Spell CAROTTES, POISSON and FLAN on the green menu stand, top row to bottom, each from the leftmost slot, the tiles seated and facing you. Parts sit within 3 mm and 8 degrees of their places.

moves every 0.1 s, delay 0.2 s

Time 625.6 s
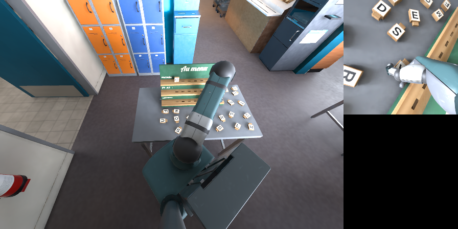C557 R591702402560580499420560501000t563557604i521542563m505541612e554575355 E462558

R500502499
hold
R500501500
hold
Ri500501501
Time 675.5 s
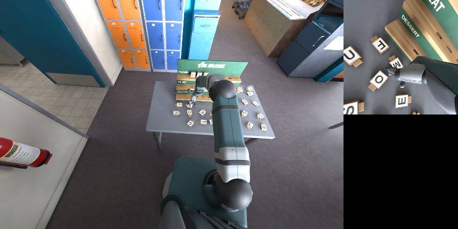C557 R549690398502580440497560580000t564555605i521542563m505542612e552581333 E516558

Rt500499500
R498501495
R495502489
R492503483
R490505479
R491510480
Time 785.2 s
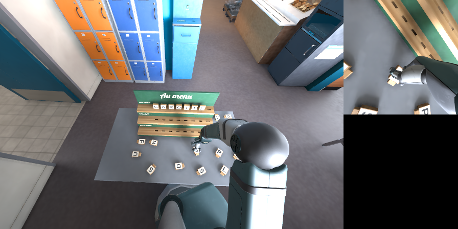C557 R547696306507579440490561579000t551559612i521542564m503551621e547558273 E570558

R507473512509503500500
R510468518513505499500
R513464525518506499500
R515464529522507499500
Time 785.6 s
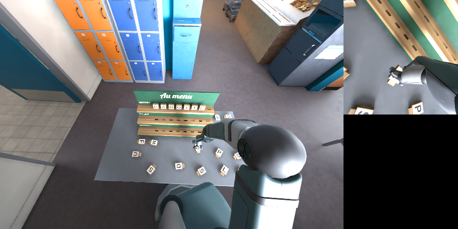C557 R549686311506586449494551586000t551559612i521542564m503551621e548551267 E570558

R517464532524508499500
R518466533524508499500
R518467533524507499500
R517468534525507499500
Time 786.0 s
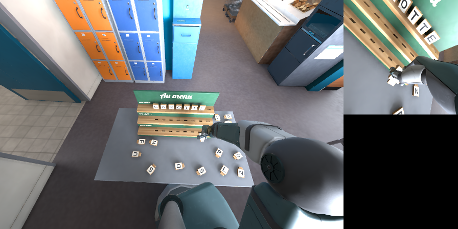C557 R556672325503598479505521598000t551559612i521542564m503551621e550542257 E570558

R517470533525506499500
R518471534525506499500
R517473535525505499500
R517475536525505499500
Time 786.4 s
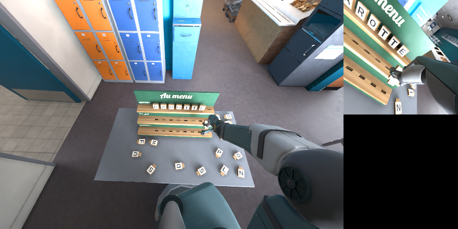C557 R563659341504599514514485598000t551559612i521542564m503551621e552540253 E570558

R515481536523504499500
R513488534520503500500
R509498528514502500500
R506505521508501500500
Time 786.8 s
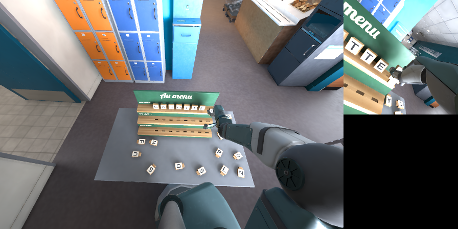C557 R569650357507589545520455587000t551559612i521542564m503551621e554544258 E570558

R503505512
hold
hold
hold
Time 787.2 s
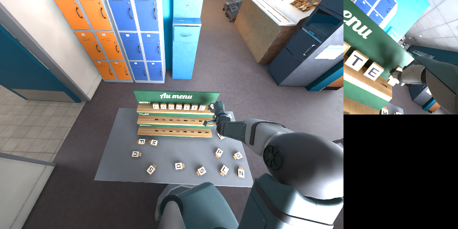C557 R571651363507586551520449584000t551559612i521542564m503551621e555548262 E570558

hold
R498502501495502507500
R496503503489505513500
R496503507486505513500
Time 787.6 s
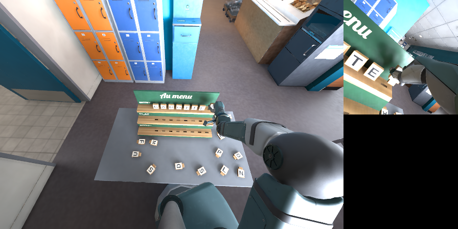C557 R570652363505587548523452585000t551559612i521542564m503551621e555548262 E570558

R497504510487503508500
R500506511490501504500
R502508509493501502500
R504507507
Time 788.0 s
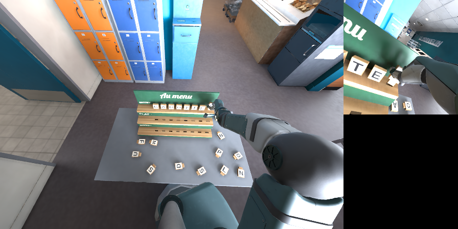C557 R569654366495594532532471590000t551559612i521542564m503551621e555548263 E570558

R504506505
R504505504
R503505504
R502504503
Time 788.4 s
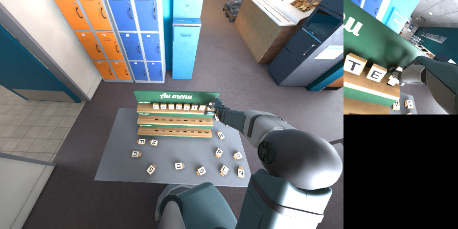C557 R570657368494595529533474591000t551559612i521542564m503551621e555551266 E570558

R502503502
R502502502500500500500
R502502501
R501502499504500499500
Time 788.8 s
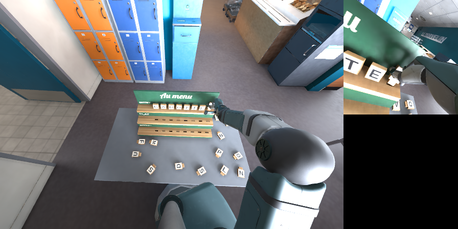C557 R571658370495595529533474591000t551559612i521542564m503551621e556552267 E570558

R501502497508499497500
R500503496511499496500
R499504496512499495500
R499503496509499496500
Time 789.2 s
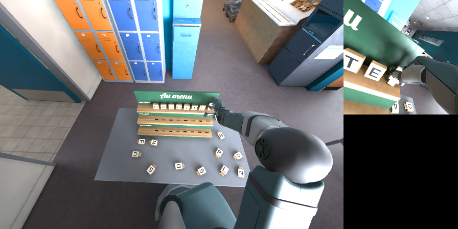C557 R571659369497592538532464588000t551559612i521542564m504550621e556553268 E570558

R500501498
hold
hold
R499502498504499497500
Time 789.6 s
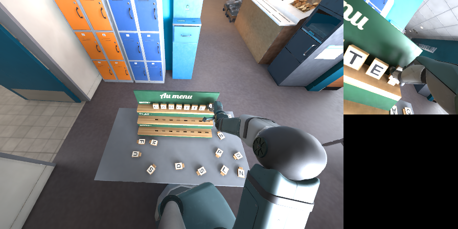C557 R571659369500589545529456585000t551559612i521542564m504550621e556554269 E570558

R498504496509498494500
R498506495510498493500
R498506496509498494500
R499505497506499495500
